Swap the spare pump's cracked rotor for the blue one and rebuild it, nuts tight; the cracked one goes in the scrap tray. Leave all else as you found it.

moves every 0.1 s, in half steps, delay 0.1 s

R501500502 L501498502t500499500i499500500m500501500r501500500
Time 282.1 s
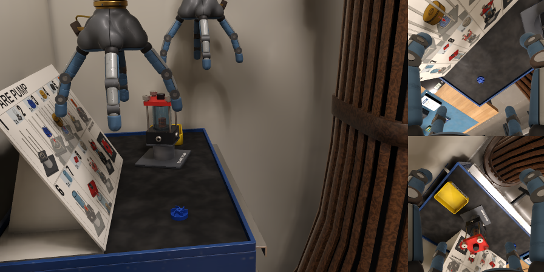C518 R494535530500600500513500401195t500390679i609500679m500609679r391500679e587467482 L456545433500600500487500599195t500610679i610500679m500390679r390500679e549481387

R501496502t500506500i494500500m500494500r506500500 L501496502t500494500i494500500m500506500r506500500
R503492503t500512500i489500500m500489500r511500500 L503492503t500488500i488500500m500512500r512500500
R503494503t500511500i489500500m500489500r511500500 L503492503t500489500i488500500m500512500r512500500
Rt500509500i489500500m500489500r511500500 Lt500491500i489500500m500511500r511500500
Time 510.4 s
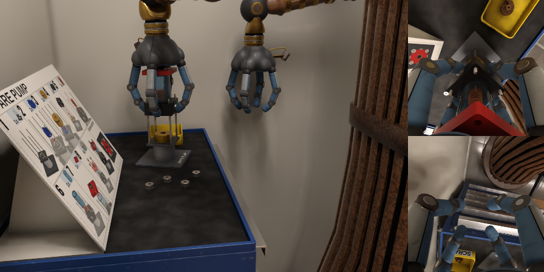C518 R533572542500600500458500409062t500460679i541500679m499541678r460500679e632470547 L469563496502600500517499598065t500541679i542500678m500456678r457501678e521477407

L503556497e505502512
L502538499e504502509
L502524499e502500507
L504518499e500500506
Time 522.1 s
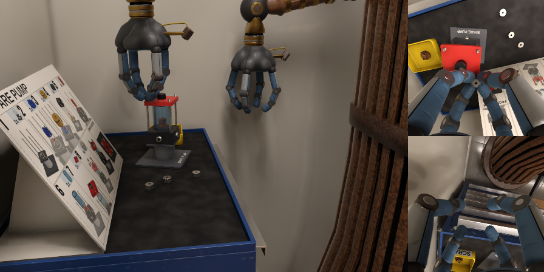C518 R533572542500600500458500409062t500460679i541500679m499541678r460500679e632470547 L460551489500600500554500416013t500516678i516500679m500484678r484500679e495452395

L502502499500602500500
L502502499500602500500e471462509
L502502499500604500500i485502492
L502502499500602500500
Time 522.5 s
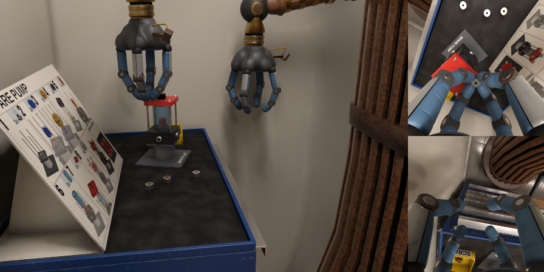C518 R533572542500600500458500409062t500460679i541500679m499541678r460500679e632470547 L460551489499600500479500402013t500516678i516500679m500484678r484500679e488443396

L502502499500600500500e480466513
L502502499500600500500
L502502499500600500500
L502502499500598500500e481470516
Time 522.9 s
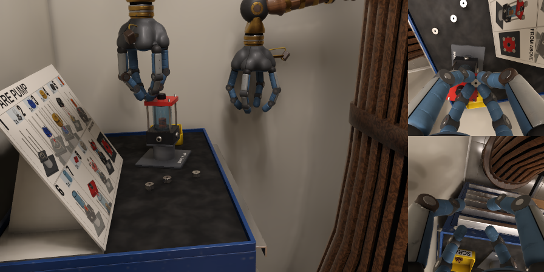C518 R533572542500600500458500409062t500460679i541500679m499541678r460500679e632470547 L460551489500600500417500444013t500516678i516500679m500484678r484500679e483436398

L502502499500598500500
L502502499500598500500
L502502499500598500500t500492496i488502493m500511494r512500493e487474517
L502502499500598500500t500497499i495501498m500504498r505500498
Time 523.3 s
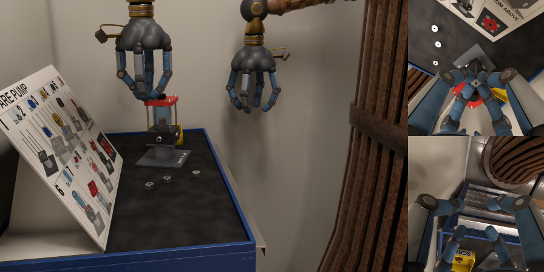C518 R533572542500600500458500409062t500460679i541500679m499541678r460500679e632470547 L460551489500600500401500515013t500516678i516500679m500484678r484500679e480430400

L502502499500600500500t500501500i501500500m500499500r499500500
L504498499500556500500e502506499
L504494499500474500500t500502500i501500500m500499500r499500500
L502488499500420500500t500502500i502501500m500499500r498500500
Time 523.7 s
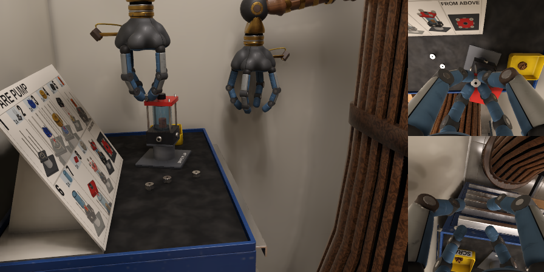C518 R533572542500600500458500409062t500460679i541500679m499541678r460500679e632470547 L460550489500600500420500560016t500518679i518500680m500482679r482500679e478426402

L502488499500404500500t500505499i505500499m500496499r495500499
L504490499500402500500t500505500i507500499m500495499r494500499
L504494499500402500500i505500500r496500500
L502498499500402500500m500497501
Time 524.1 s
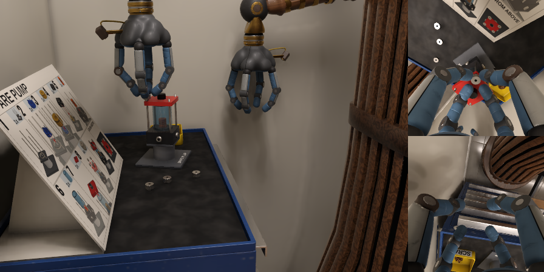C518 R533572542500600500458500409062t500460679i541500679m499541678r460500679e632470547 L460548490500600500400500492025t500523678i523500679m500478678r477500678e482433398

L502500499499400502500e519530491
L503500497499400502500i499500499
L502498499500400500500i499500500
L503500497500398500500m500501500e524536494
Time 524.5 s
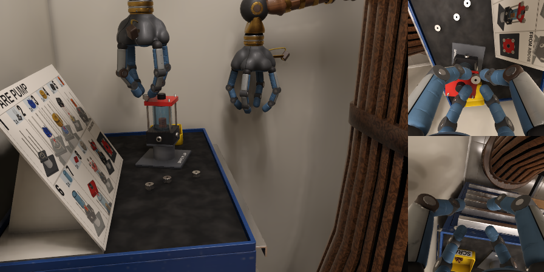C518 R533572542500600500458500409062t500460679i541500679m499541678r460500679e632470547 L460548490500600500434500425028t500523679i524500679m500476679r476500679e486440396

L503500497499398502500
L504500499499398502500
L504498499500398500500e529538500
L502498499500398500500
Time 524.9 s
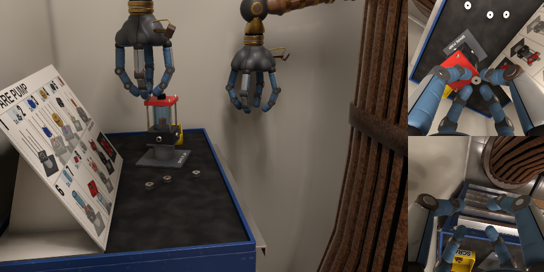C518 R533572542500600500458500409062t500460679i541500679m499541678r460500679e632470547 L460548490500600500506500400027t500524679i524500679m500476679r476500679e492449395

L501500498499398502500e531538502
L502500499499398502500
L502498499500398500500e533538507
L504500499500396500500
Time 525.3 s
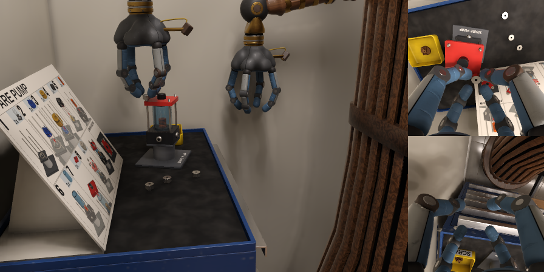C518 R533572542500600500458500409062t500460679i541500679m499541678r460500679e632470547 L460548490500600500575500434027t500524679i524500679m500476679r476500679e499458395

L504500499499394502500e539538510
L504498499499394502500
L502498499499394502500e540534515
L503500497499394502500
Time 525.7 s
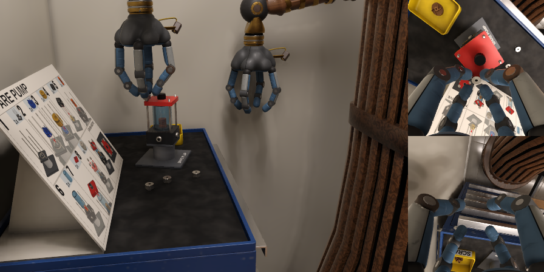C518 R533572542500600500458500409062t500459679i541500679m499541678r460500679e632470547 L460548490501600500600499508027t500524679i524500679m500476679r476500679e508466398

L503500497499394502500e538532519
L504502499499394502500
L502504499499394502500t500496500i495500500m500505500r504500500e536526522
L502508499500394500500t500495500i494500500r505500500
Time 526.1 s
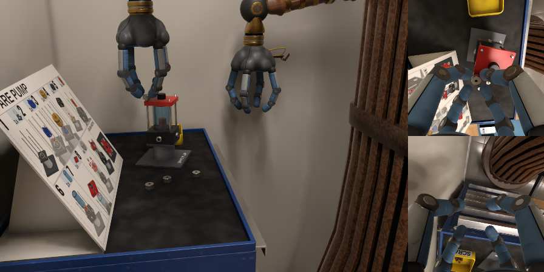C518 R533572542500600500458500409062t500460679i541500679m499541678r460500679e632470547 L460549490501600500562500578027t500523679i524500679m500476679r476500679e516474402

L502508499501404502500t500495500m500506500r505500500e530520520
L504506499499442502500t500495500i494500499m500506499r505500500
Lt500495500i494500499m500506499r505500500
Lt500499500i498500499m500502499r501500499
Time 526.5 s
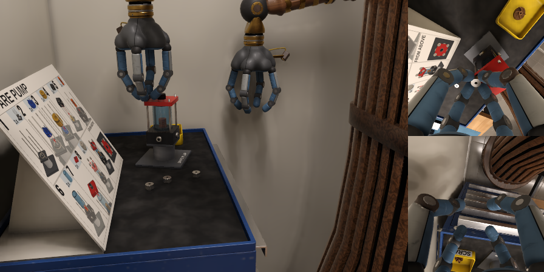C518 R533572542500600500458500409062t500460679i541500679m499541678r460500679e632470547 L460550490500600500510500599016t500517679i518500680m500482680r482500680e522478406

Lt500497497i493500496m500508496r506500496
L503500497500512500500t500493495i488499493m500514492r512500493
L502500499500550500500t500490494i484499491m500517490r515500491
L502498499502588501500m500515491e472482480
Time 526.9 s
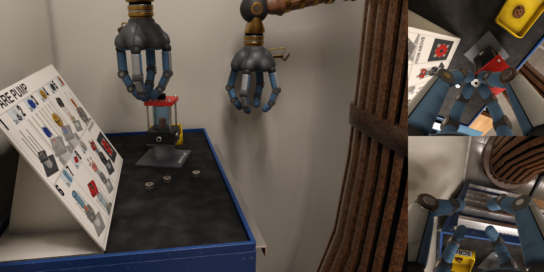C518 R533572542500600500458500409062t500460679i541500679m499541678r460500679e632470547 L460551489500600500519500598014t500517678i517501679m500483679r483500678e522478406

L502496499502604501500
L502496499500606500500r514500493e463472478
L502498499500608500500r513500493
L502496499501608498500e458466480
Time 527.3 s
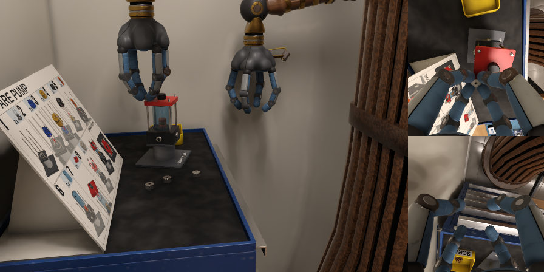C518 R533572542500600500458500409062t500460679i541500679m499541678r460500679e632470547 L460551490499600500583501556014t500516678i516500679m500483679r483500678e516473401

L502496499501606498500
L502498499500606500500e457460484
L502496499500606500500
L502496499501606498500
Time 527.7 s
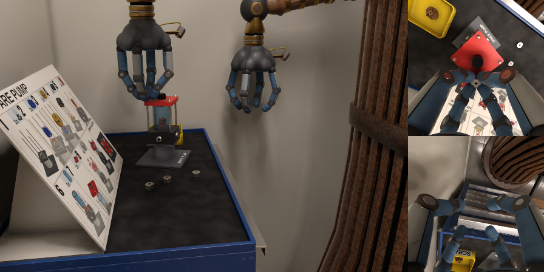C518 R533572542500600500458500409062t500460679i541500679m499541678r460500679e632470547 L460551490499600500597501478013t500517678i516500679m500483678r483500678e507466397

L502496499501606498500e459458491
L502496499500604500500
L502496499500602500500
L502496499501602498500e465458501
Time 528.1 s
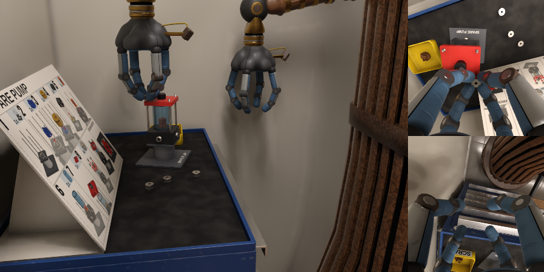C518 R533572542500600500458500409062t500460679i541500679m499541678r460500679e632470547 L460551489499600500552500415014t500517678i516500679m500483678r483500678e499457395

L502498499501602498500
L502498499500602500500e468458504
L502496499500602500500
L502496499500602500500
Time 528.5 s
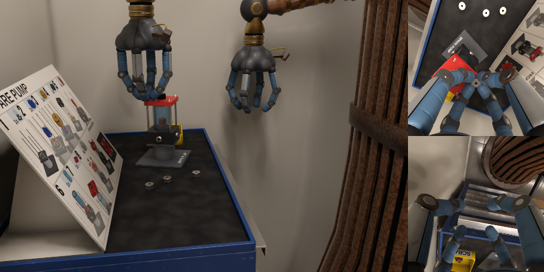C518 R533572542500600500458500409062t500460679i541500679m499541678r460500679e632470547 L460551489500600500477500403013t500517678i516501679m500483678r483500678e491448395

L502498499500602500500e473460507
L502498499500602500500
L502496499501600498500
L502496499501598498500e480466511
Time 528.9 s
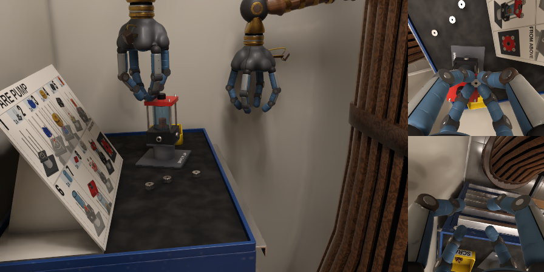C518 R533572542500600500458500409062t500460679i541500679m499541678r460500679e632470547 L460551489500600500415500447013t500517678i516501679m500483678r483500678e486440397

L502498499500598500500
L502498499500598500500
L502496499502598501500t500494497i490499495m499510495r509500495e482468512
L502496499502598501500t500498499i497500499m500503499r503500499
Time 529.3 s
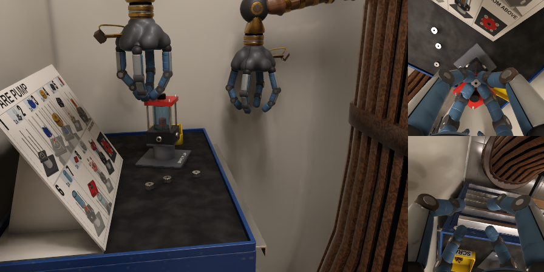C518 R533572542500600500458500409062t500460679i541500679m499541678r460500679e632470547 L460551489500600500402500519013t500516678i516501679m500483678r483500678e482433399

L502496499500594500500t500501500i501500500m500499500r499500500
L502494499500538500500
L502492499500460500500t500501499i501500499m500499499r498500499e503508495
L503490497500414500500t500502500i501500499m500499499r498500500e507516489
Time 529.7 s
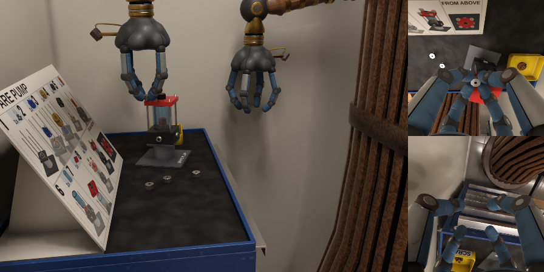C518 R533572542500600500458500409062t500460679i541500679m499541678r460500679e632470547 L460550490500600500418500557017t500518678i519500679m500481679r482500678e479428401

L503490497500402500500t500504500i504500499m500496499r496500500e511522489
L505492497500400500500m500496500e514528487
L504496499500402500500t500503500i504500500r497500500e515530490
L501498498500402500500
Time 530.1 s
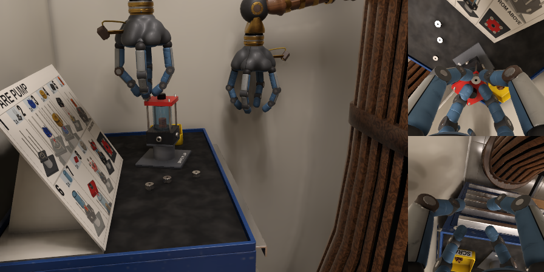C518 R533572542500600500458500409062t500460679i541500679m499541678r460500679e632470547 L461548490500600500401500487024t500522678i522501678m500478678r478500678e482433398

L501500498500402500500t500502501r498500501
L502500499499400502500e520534493
L504498499499398502500m500499500
L502498499500398500500e524534496
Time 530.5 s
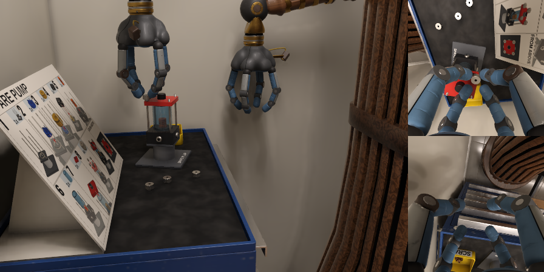C518 R533572542500600500458500409062t500460679i541500679m499541678r460500679e632470547 L460548490500600500437500422027t500524679i523501678m500477678r476500679e486440396

L503500497500398500500
L503500497500398500500
L504500499500398500500e527538499
L502498499499398502500
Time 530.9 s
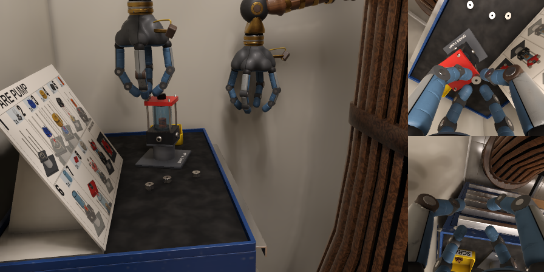C518 R533572542500600500458500409062t500460679i541500679m499541678r460500679e632470547 L460549489501600500510500401028t500524679i523501678m500476678r476500679e492449395

L502498499499400502500
L504500499500398500500e532538504
L504500499500396500500
L503498497499394502500
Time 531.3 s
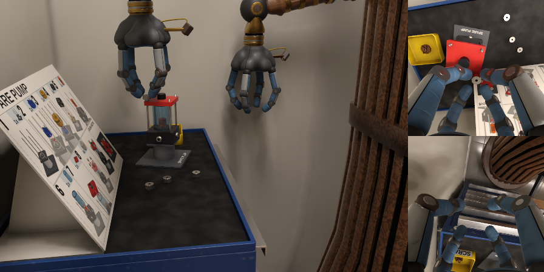C518 R533572542500600500458500409062t500460679i541500679m499541678r460500679e632470547 L460549490501600500583500445028t500524679i523501678m500476678r476500679e501460395

L503498497499394502500e538536512
L502500499500394500500
L502500499500394500500e537534516
L504500499499394502500
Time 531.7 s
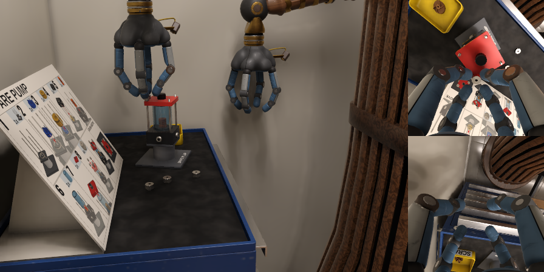C518 R533572542500600500458500409062t500460679i541500679m499541678r460500679e632470547 L460549490501600500599499513028t500524679i523501678m500476678r476500679e508466398

L502500499499394502500e538532519
L502502499499394502500
L502504499499394502500t500494500i496499501m500504501r505500500e536526522
L504508499499394502500
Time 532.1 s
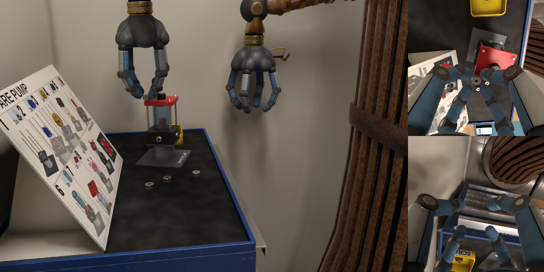C518 R533572542500600500458500409062t500459679i541500679m499541678r460500679e632470547 L460549490501600500559500581028t500524679i523501678m500476678r476500679e516473402

L503508497499410502500t500494500i495500500m500505500r506500500
L504504499499452502500t500494499i494500499m500506499r506500499
Lt500499499i494500499m500506499r506500499
Lt500498499i497500499m500503499r503500499
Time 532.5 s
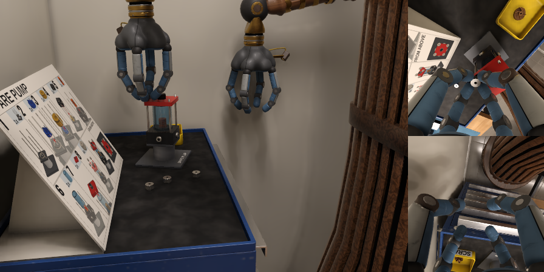C518 R533572542500600500458500409062t500460679i541500679m499541678r460500679e632470547 L460550490500600500510500599017t500517680i519500680m500481680r482500680e523478406

Lt500494497i492500495m500509495r508501495
L502500499500518500500t500490495i487500492m500513492r514501492e489492493
L502500499500558500500t500489494i485500491m500515491r516500491
L502498499500592500500r515500492e466478479
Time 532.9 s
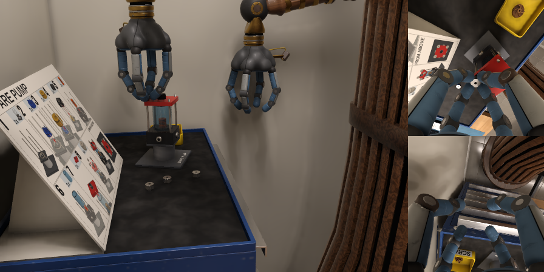C518 R533572542500600500458500409062t500460679i541500679m499541678r460500679e632470547 L460551490500600500522500598014t500517679i517500678m500482679r483501679e522477406

L502496499500606500500r515499492
L502496499501608498500i487503493m502514492r515498492e461470477
L501496498501606498500m503514492
L502496499501606498500e460466481
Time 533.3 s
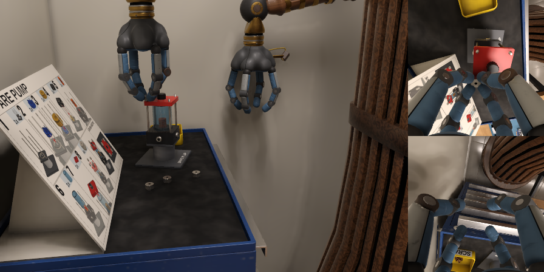C518 R533572542500600500458500409062t500460679i541500679m499541678r460500679e632470547 L460551490500600499585500552013t500516678i516498678m498483678r483501679e515472401

L502496499502606501500
L502498499502606501500i488504493r515497491e459462483
L502496499501608498500
L502496499501608498500
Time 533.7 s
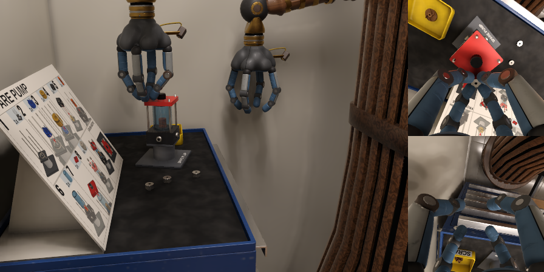C518 R533572542500600500458500409062t500460679i541500679m499541678r460500679e632470547 L460551489499600500597501474013t500516678i517499678m499483678r483501679e506465397

L502496501500606500500e460458493
L502496501500604500500
L502496499501602498500m503513493r514496492e463456498
L502496499501602498500
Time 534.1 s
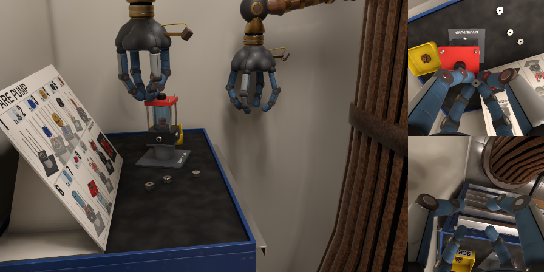C518 R533572542500600500458500409062t500460679i541500679m499541678r460500679e632470547 L460551489500600500548500412013t500516679i517500678m499483678r483501678e498456395

L502496499500602500500
L502496499500602500500e468460504
L502496499500602500500
L502496499500602500500e473460507
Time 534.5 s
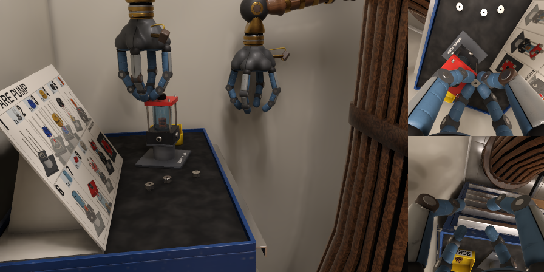C518 R533572542500600500458500409062t500460679i541500679m499541678r460500679e632470547 L460551489500600499463499407014t500516679i517500678m500483678r483500678e489445396

L504496499501602498500
L504496499501600498500e477462510
L502496499500598500500
L504498499500598500500
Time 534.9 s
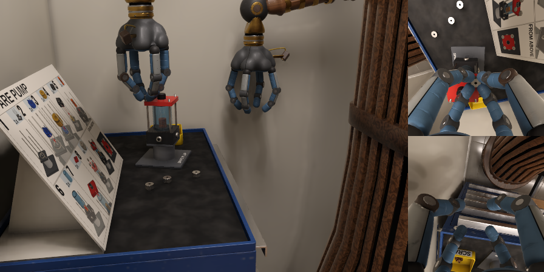C518 R533572542500600500458500409062t500460679i541500679m499541678r460500679e632470547 L460551489500600500413500450013t500516679i517500678m500483678r483500678e485439397

L504498499500598500500e482468512
L502496499502598501500
L502496499500598500500t500494497i492502496m502508496r508498496e484468512
L502496499500598500500t500499499i499500499m500502499r501500499
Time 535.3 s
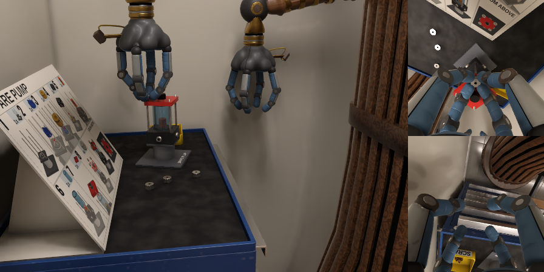C518 R533572542500600500458500409062t500460679i541500679m499541678r460500679e632470547 L460551490500600500403500523014t500516679i517500678m500483678r484500678e481432399

L502496499500588500500t500501500i501500500m500499500r499500500
L503494497500522500500t500501500r499500500e495490503
L503490497500446500500t500502500i501500500m500499500r498500500
L503490497500410500500t500502500i502500500m500498500r498500500e510520486
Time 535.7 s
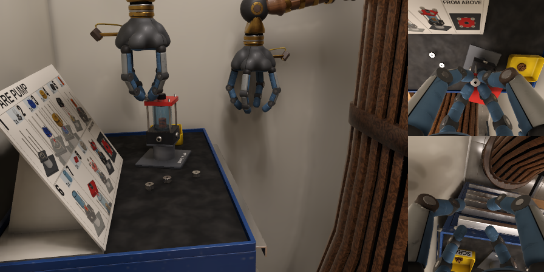C518 R533572542500600500458500409062t500460679i541500679m499541678r460500679e632470547 L460550490500600500412500547018t500518679i519500679m500481679r482500679e480428401

L503492497500402500500t500505500i505500500m500495500r495500500e512524487
L503494497500402500500m500496500e513526489
L502496499500402500500i503500500
L502498499500402500500
